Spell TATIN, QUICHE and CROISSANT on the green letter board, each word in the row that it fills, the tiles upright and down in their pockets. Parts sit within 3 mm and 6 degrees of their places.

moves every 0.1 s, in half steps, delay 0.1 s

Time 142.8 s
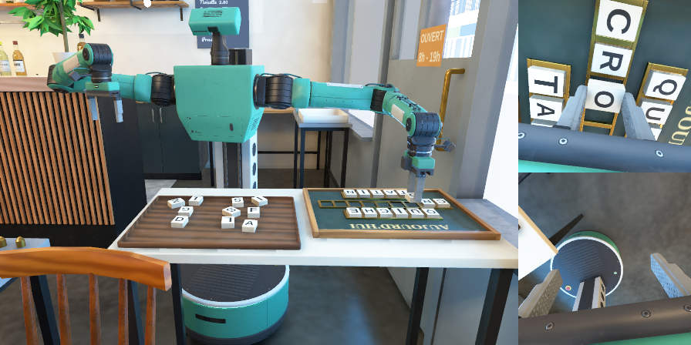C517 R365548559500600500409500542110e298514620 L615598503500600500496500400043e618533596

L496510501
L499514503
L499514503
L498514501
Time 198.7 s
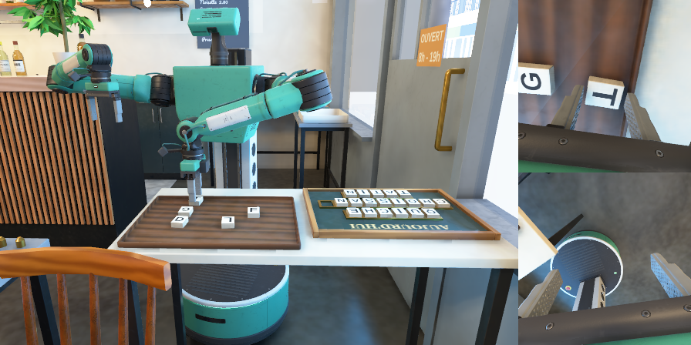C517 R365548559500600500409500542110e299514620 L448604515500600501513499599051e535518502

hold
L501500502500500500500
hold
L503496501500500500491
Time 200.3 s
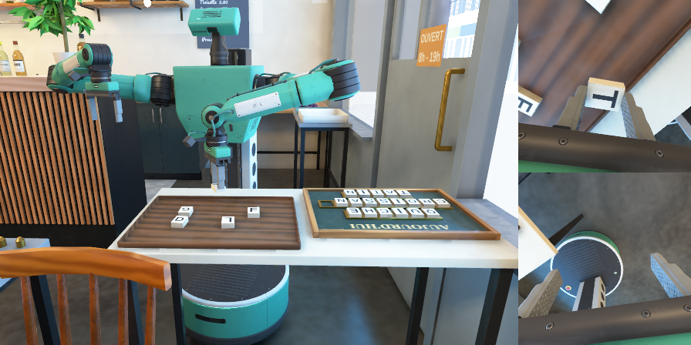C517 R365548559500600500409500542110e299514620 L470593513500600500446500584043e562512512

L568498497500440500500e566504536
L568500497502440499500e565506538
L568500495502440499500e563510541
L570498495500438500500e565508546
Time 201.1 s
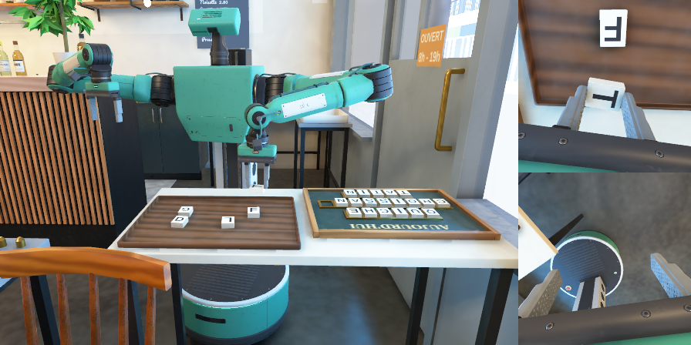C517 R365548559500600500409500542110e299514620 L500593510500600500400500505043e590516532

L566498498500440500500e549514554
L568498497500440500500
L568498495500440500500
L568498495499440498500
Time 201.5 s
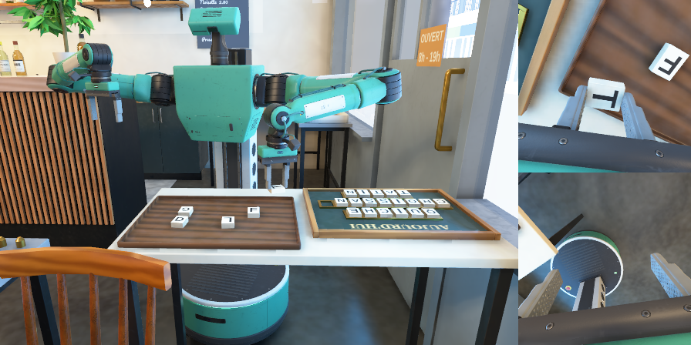C517 R365548559500600500409500542110e298513620 L513593509499600500407499464043e599518542

L568498495499440498500
L568498495500440500500
L568498497500440500500
L568500497500440500500
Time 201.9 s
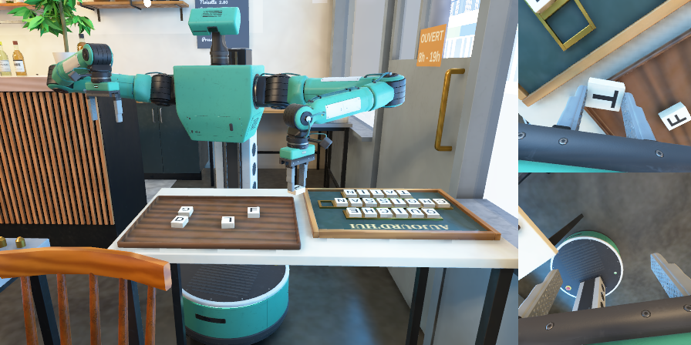C517 R365548559500600500409500542110e298514620 L528593507500600500433500426043e607523555

L566504496500440500500
L564508496500442500500
L556512497499450498500
L544516499499460498500
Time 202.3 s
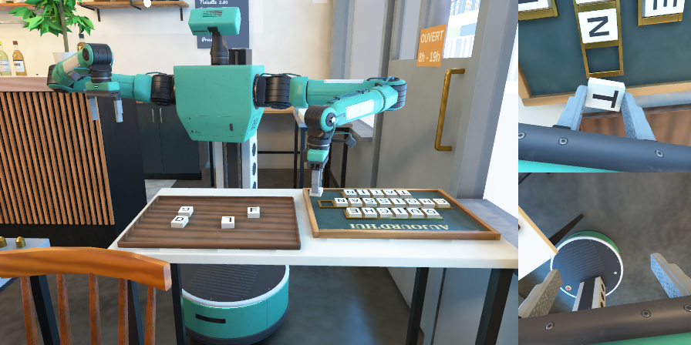C517 R365548559500600500409500542110e299514620 L543594506499600500473500404043e612526567

L529514499500474500500
L517512501500486500500
L509506501
L503500501498498501500
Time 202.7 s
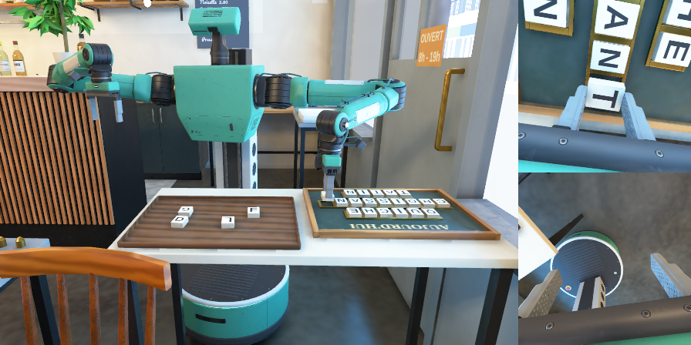C517 R365548559500600500409500542110e299514620 L551597505500600500495500400043e614528572

hold
L498498501500500500500
hold
hold
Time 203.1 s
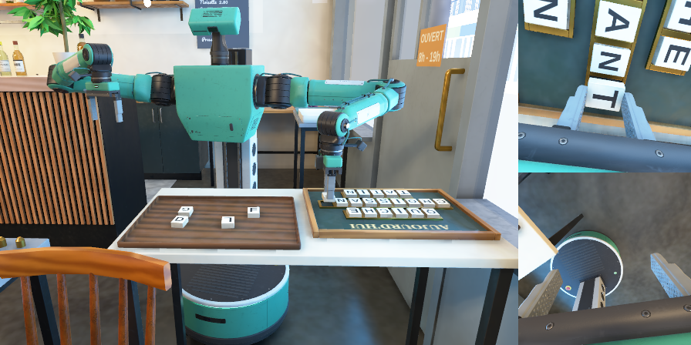C517 R365548559500600500409500542110e299514620 L551598505500600500496500400043e614528572

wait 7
L499496503
L497496503
hold
hold
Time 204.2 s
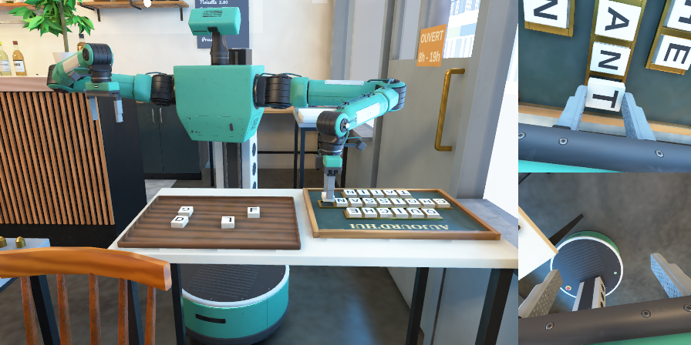C517 R365548559500600500409500542110e299514620 L551597505500600500496500400043e614528572

hold
L499504503
L497512503
L499514503
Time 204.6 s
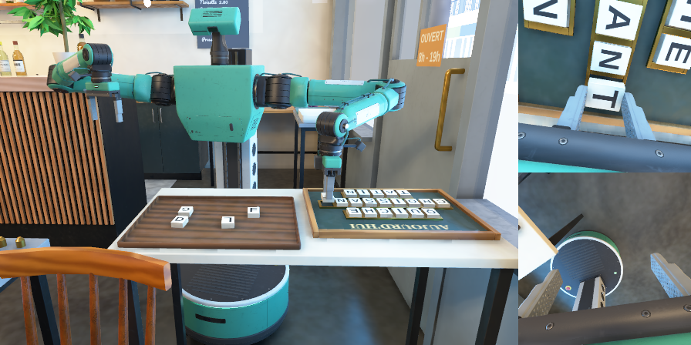C517 R365548559500600500409500542110e299514620 L550598505500600500496500400043e614528572

L501514502
L501514502
L499514503
hold
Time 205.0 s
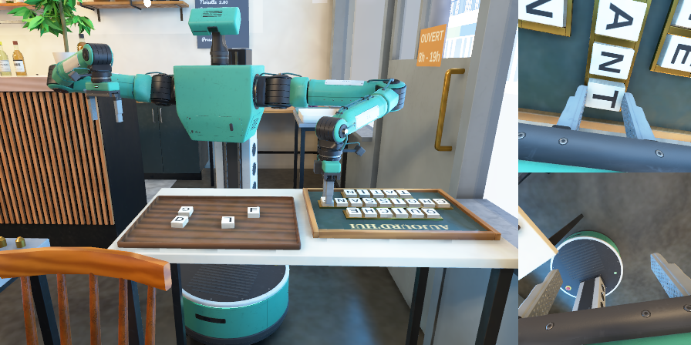C517 R365548559500600500409500542110e299514620 L550602505500600500496500400043e614528571

hold
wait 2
L501500502500500500510
L501500502500500500508
hold
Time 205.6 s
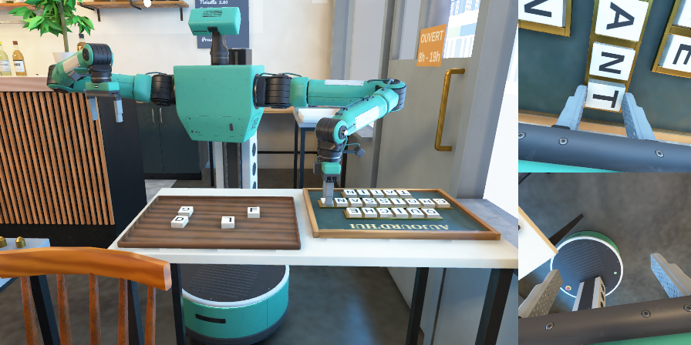C517 R365548559500600500409500542110e299514620 L550603505500600500496500400053e614528571

hold
L499488503
L498472501
L497464503
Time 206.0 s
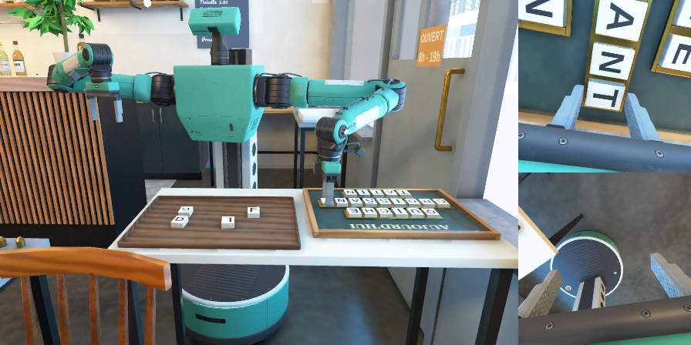C517 R365548559500600500409500542110e299514620 L550600505500600500496500400051e614528571

L490464507500504500500
L477462514500508500500
L462454520500514500500
L448446527500518500540
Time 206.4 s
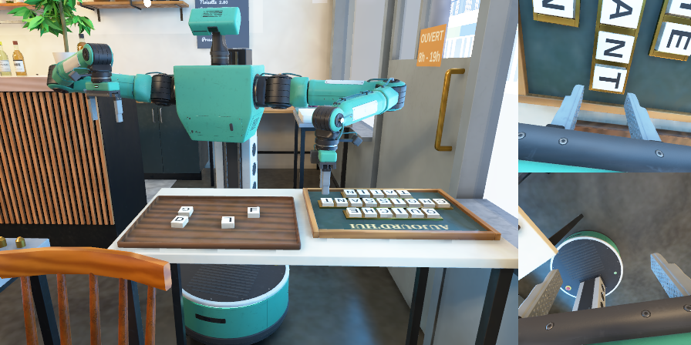C517 R365548559500600500409500542110e299514620 L545591508500600500490500401051e614527571

L434440531500522500540
L427438536500524500540
Re500500500 L426444538500526500534e480472452
L434454536500524500500
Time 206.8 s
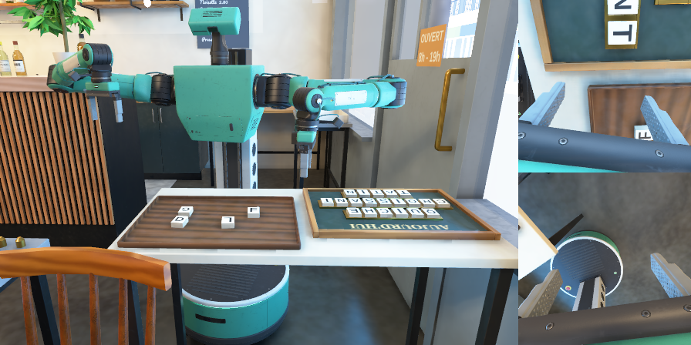C517 R365548559500600500409500542110e299514620 L532580514500600500474500403104e612525565

L446464528500518500500
L460474521503514501500
L477480514500508500500
L488488508500504500500
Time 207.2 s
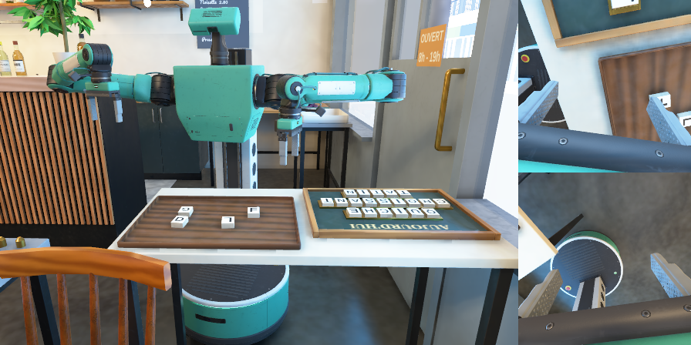C517 R365548559500600500409500542110e299513620 L521573520500600500462500408110e607519556

hold
hold
hold
hold
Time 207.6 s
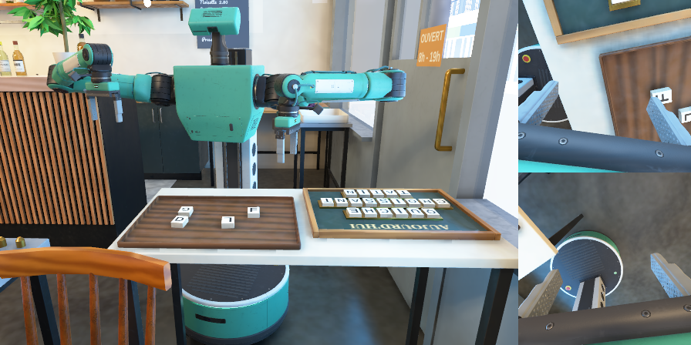C517 R365548559500600500409500542110e299513620 L520572520500600500461500408110e607518555

hold
hold
hold
hold
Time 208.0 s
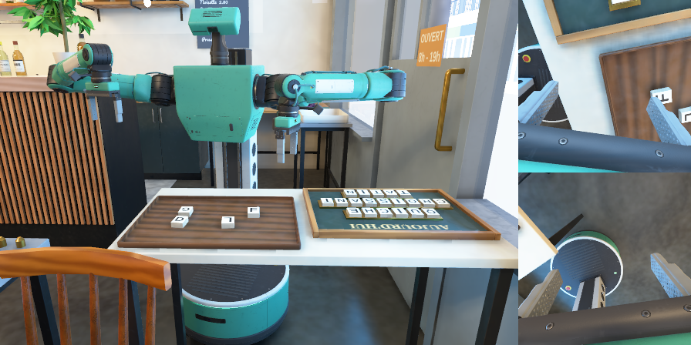C517 R365548559500600500409500542110e299513620 L520572520500600500461500408110e607518555

hold
hold
hold
hold
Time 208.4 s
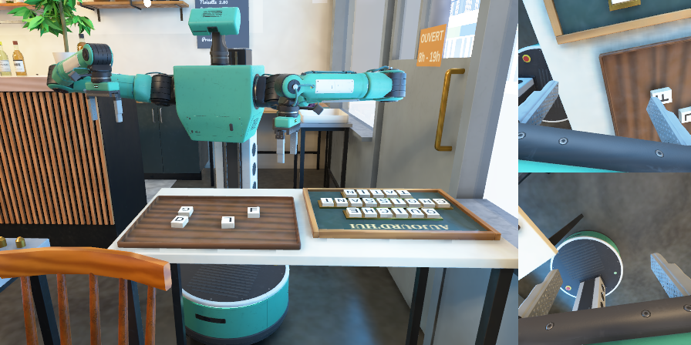C517 R365548559500600500409500542110e299513620 L520572520500600500461500408110e607518555

done
